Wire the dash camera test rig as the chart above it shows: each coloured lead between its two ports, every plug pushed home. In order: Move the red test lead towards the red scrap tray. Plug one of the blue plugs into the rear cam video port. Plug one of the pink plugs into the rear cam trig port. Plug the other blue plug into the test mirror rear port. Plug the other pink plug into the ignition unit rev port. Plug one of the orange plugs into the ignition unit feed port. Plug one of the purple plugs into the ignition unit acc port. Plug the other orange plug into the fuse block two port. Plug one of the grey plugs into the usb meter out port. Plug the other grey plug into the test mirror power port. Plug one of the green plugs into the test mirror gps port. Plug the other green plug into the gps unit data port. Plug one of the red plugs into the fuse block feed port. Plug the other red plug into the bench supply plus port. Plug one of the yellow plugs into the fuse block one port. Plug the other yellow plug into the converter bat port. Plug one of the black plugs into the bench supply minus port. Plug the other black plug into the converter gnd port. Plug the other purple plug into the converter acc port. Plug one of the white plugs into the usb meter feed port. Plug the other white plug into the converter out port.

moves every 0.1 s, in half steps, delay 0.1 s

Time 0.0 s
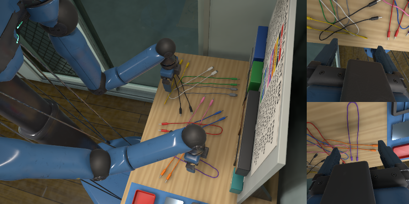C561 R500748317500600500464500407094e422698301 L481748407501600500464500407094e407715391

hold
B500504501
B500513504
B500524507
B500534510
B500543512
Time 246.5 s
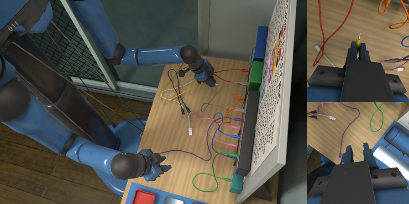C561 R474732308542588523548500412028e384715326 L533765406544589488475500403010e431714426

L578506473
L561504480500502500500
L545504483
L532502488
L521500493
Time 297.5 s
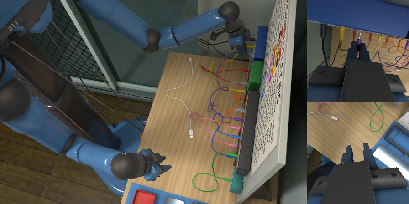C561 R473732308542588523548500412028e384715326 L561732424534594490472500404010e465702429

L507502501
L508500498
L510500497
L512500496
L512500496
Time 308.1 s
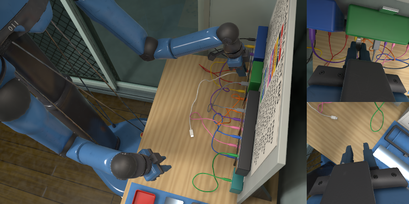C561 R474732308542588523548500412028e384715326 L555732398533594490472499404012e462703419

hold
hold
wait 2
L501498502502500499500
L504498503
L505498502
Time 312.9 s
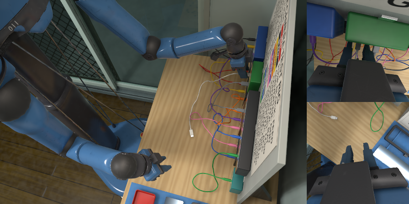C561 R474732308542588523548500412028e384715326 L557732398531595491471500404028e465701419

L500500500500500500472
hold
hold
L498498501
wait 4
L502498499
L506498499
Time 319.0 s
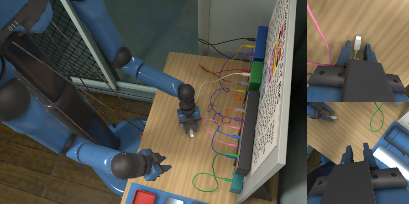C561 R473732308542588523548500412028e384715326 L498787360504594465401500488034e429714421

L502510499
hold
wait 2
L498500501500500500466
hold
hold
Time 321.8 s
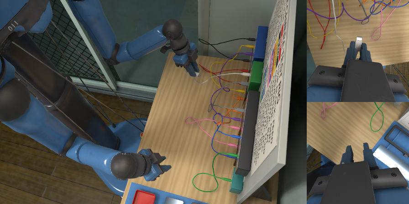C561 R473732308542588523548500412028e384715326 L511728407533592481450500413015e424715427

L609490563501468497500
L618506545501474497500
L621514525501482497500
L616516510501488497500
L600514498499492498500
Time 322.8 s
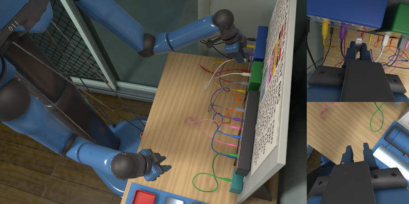C561 R474732308542588523548500412028e384715326 L558732415538592489472500404015e461704426

L512502496
hold
hold
hold
hold
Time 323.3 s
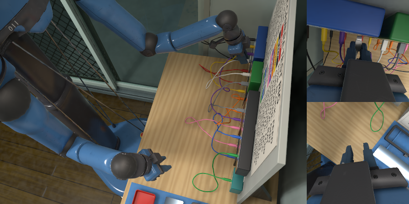C561 R474732308542588523548500412028e384715326 L560732414538592489472500404015e462704425

hold
hold
hold
L503500501
L506502499501502502500
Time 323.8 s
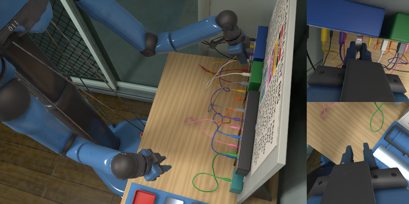C561 R474732308542588523548500412028e384715326 L560732414538592489472500404015e462704426

L508500498
L510498497500500500500
L512496496
L514496497
L518496495
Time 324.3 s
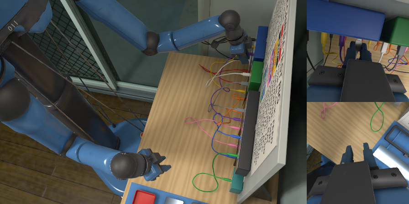C561 R473732309542588523548500413028e384715326 L562732414536593489471500404015e465702425

L520496494
L521496493
L524496494
L523494493
L528494492
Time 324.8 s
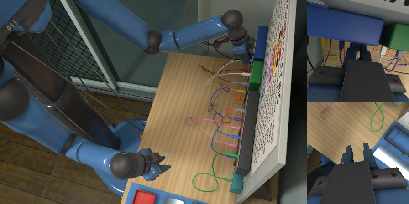C561 R473731309543588523548500413028e384715326 L563732414535593490472500404015e467701425

L532496492
L506504499500500500500
hold
hold
hold
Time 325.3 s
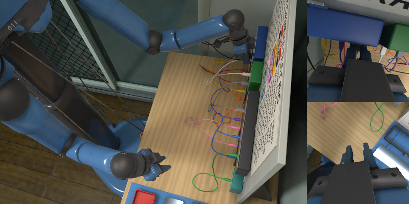C561 R473732308542588523548500412028e384715326 L563732414533594490472500404015e467700425

hold
hold
L504502500500500500500
hold
hold
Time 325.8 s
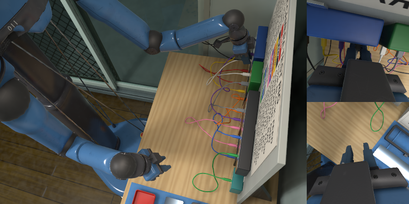C561 R473732308542588523548500412028e384715326 L563732414533594490472500404015e467701425

L502502499500500500500
L504502500500500500515
L504504500
L506504499499500498500
hold
hold
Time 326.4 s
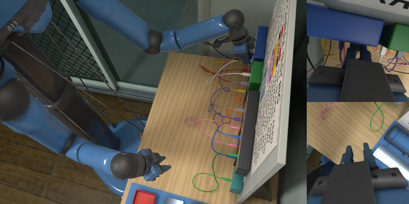C561 R473732308542588523548500412028e384715326 L563732414534593490472500404019e467700425

hold
hold
hold
hold
hold
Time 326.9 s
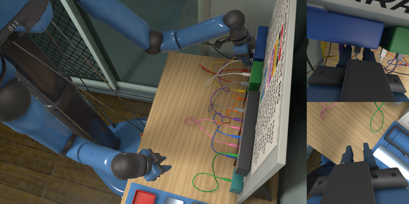C561 R473732308542588523548500412028e384715326 L564733413534593490472500404030e467700425

hold
L501500497
hold
hold
L488482504
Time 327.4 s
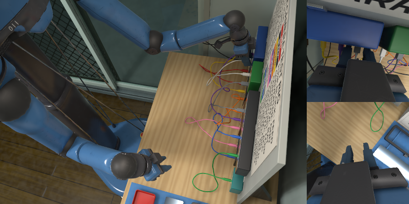C561 R474732308542588523548500412028e384715326 L564733413534593490472500404030e467700425

L472468508
L447468516
L426478522
L411492528499500498500
L406502531499500494500
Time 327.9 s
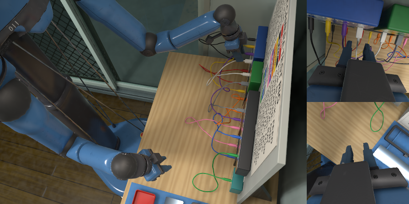C561 R474732308542588523548500412028e384715326 L551726417535593490472500404030e456707427

L411512528497500490500
L422518524496502488500
L437520521497502490500
L450516517497500490500
L466512513498500492500
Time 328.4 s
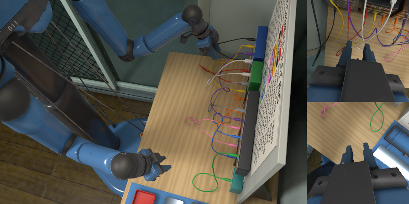C561 R473732308542588523548500412028e384715326 L529730424543589487471500404030e431714429

L480508508
L490504503499500498500
hold
hold
hold
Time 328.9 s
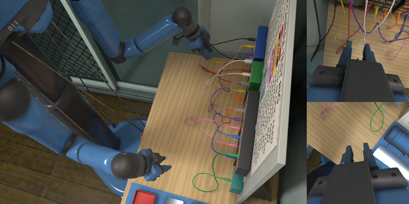C561 R474732308542588523548500412028e384715326 L525731426546588486471500404030e426715429

hold
hold
hold
hold
hold
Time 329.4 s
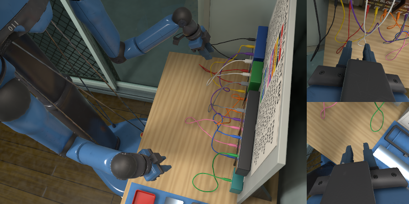C561 R473732308542588523548500412028e384715326 L525731426546588486471500404030e426715429

hold
hold
hold
hold
hold
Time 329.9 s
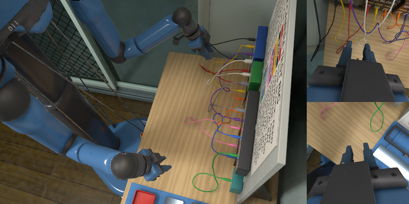C561 R474732308542588523548500412028e384715326 L525731426546588486471500404030e426715429

done
